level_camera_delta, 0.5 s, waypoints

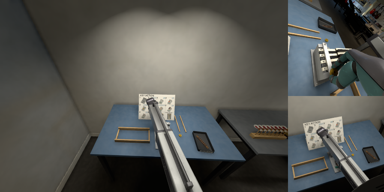R 138 758 664, -4 100 5, 66 7 -75, 18, tips 15 28 122, 24 60 122, 7 63 123, -8 29 64, -17 31 56. Base. Camera 872, 0 56 83, 100 0 0

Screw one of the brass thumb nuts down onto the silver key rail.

R501500500500499501505t500497500i500502500m500503500r500501500l500500501 B500500500
